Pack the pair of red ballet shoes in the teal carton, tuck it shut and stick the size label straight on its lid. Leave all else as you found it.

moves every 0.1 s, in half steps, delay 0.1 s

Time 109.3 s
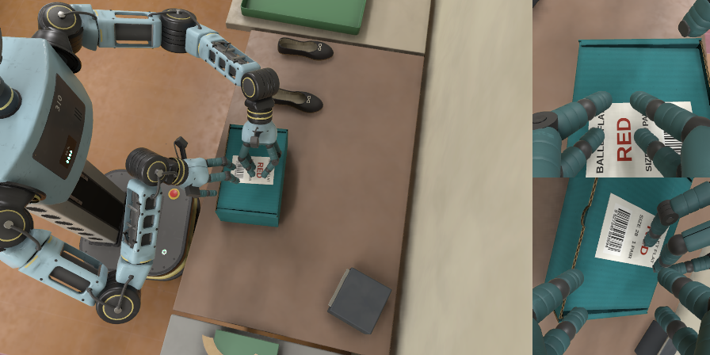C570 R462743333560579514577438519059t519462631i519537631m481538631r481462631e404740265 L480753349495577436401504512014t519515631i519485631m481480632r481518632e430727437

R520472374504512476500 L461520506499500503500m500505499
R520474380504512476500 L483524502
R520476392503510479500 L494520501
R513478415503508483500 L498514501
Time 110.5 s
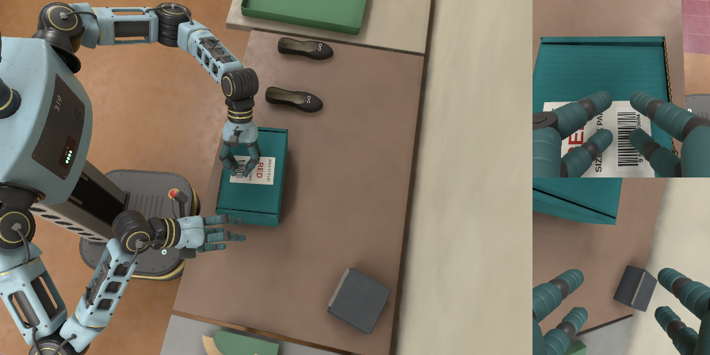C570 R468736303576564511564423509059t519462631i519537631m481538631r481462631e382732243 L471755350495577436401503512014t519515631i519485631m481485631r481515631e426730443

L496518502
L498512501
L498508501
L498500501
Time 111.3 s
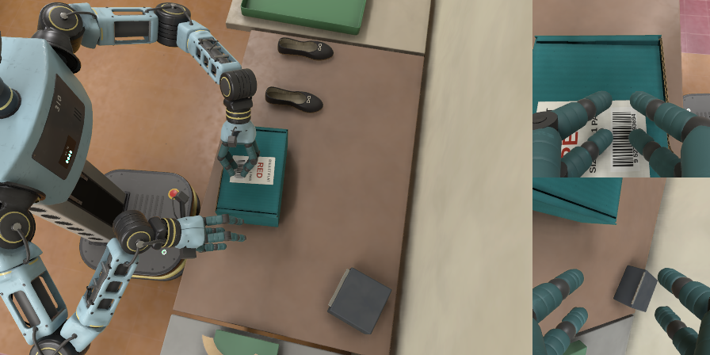C570 R468736303576564511564423509059t519462631i519537631m481538631r481462631e382732243 L471753350494577436401503512014t519515631i519485631m481485631r481515631e427729443

L500476500
hold
hold
hold
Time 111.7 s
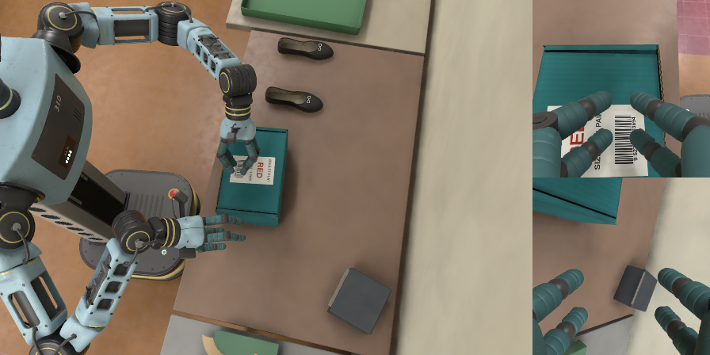C570 R468736303576564511564423509059t519462631i519537631m481538631r481462631e382732243 L471750350494577436401503512014t519515631i519485631m481485631r481515631e427728442

hold
hold
L499500503
R496498502
hold
L497500504
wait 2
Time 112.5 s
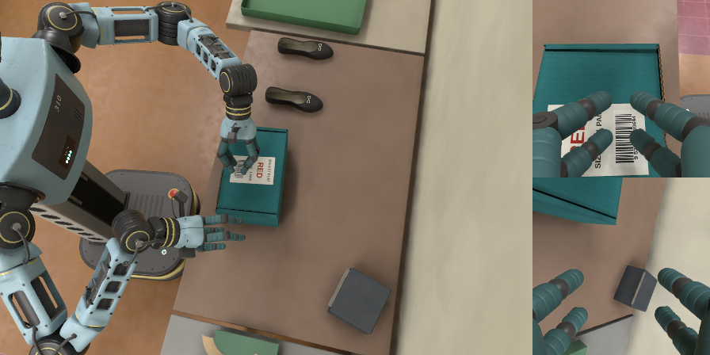C570 R468736303576564511564423509059t519462631i519537631m481538631r481462631e382732243 L471751350494577436401503512014t519515631i519485631m481485631r481515631e427728443

L498498501
L499496503t500506500i500494500m500494500r500505500
L500490509t500518500i500482500m500482500r500517500
L503482519t500517500r500517500
L505468533i500488500
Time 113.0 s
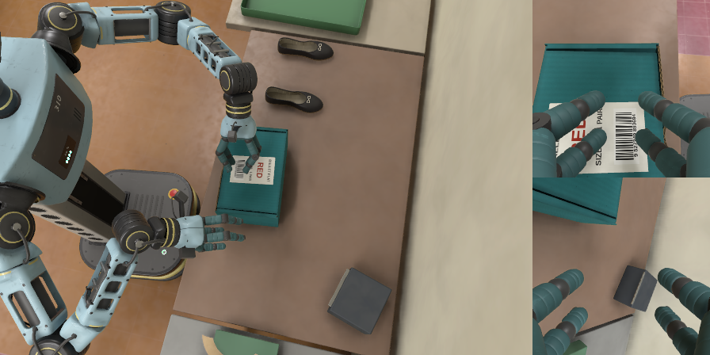C570 R468736303576564511564423509059t519462631i519537631m481538631r481462631e382732243 L472749351494577436401503512040t519529631i519472631m481472632r481527632e427727443

L509452549
L514438564
L516430572
L515430571e497464530
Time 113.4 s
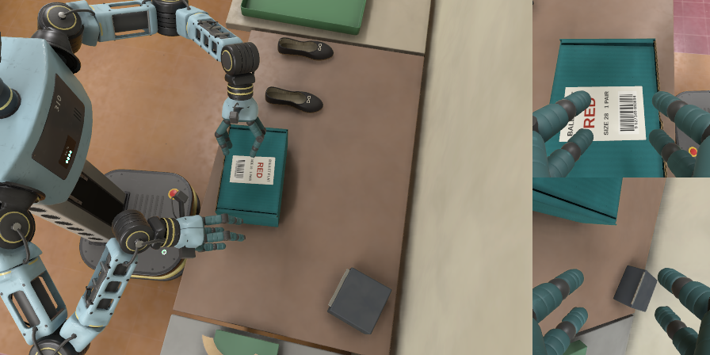C570 R468736303576564511564423509059t519462631i519537631m481538631r481462631e382732243 L474739362495576436401503512049t519533631i519468631m481467631r481533631e426723448

L513436563e499464525
L509452549
L505468533
L502482517
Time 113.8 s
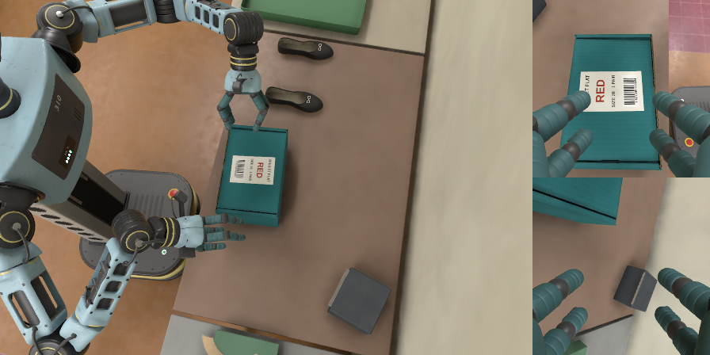C570 R468736303576564511564423509059t519462631i519537631m481538631r481462631e382732243 L476730371494576436401503512049t519533631i519467631m481467631r481533631e426718453

hold
hold
L498500501
hold
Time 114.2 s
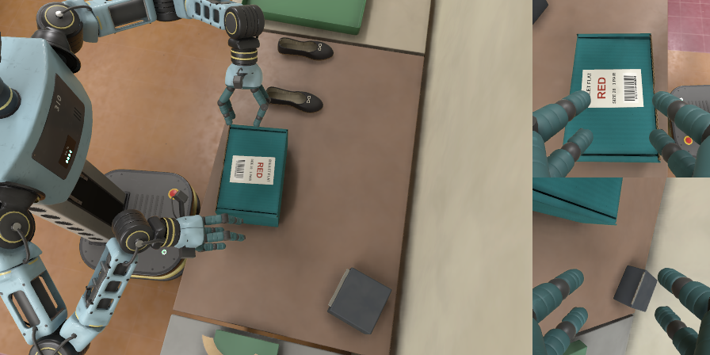C570 R468736303576564511564423509059t519462631i519537631m481538631r481462631e382732243 L476729372494577436401503512049t519533631i519467631m481467631r481533631e426718453

hold
hold
hold
hold
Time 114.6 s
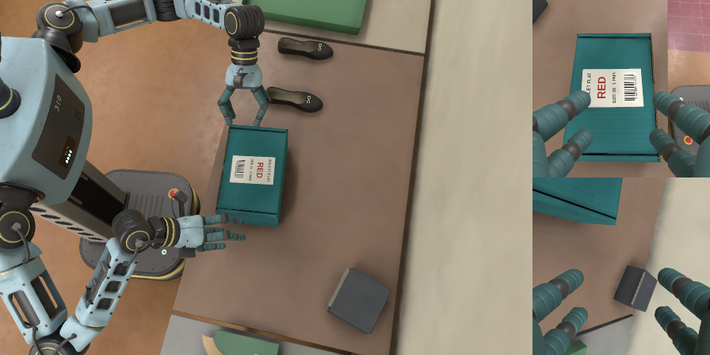C570 R468736303576564511564423509059t519462631i519537631m481538631r481462631e382732243 L476729372494577436401503512049t519533631i519467631m481467631r481533631e426718453

hold
hold
hold
hold
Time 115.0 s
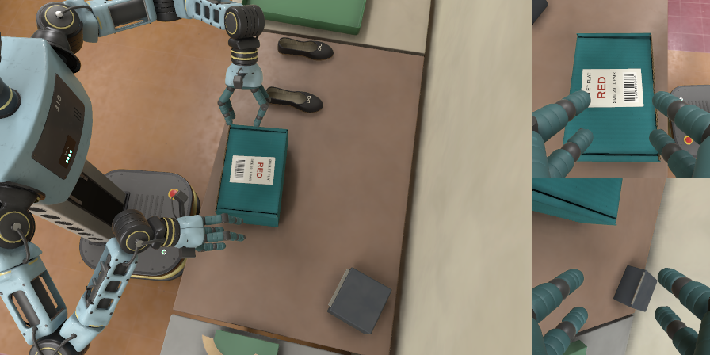C570 R468736303576564511564423509059t519462631i519537631m481538631r481462631e382732243 L476729372494577436401503512049t519533631i519467631m481467631r481533631e426718453

done
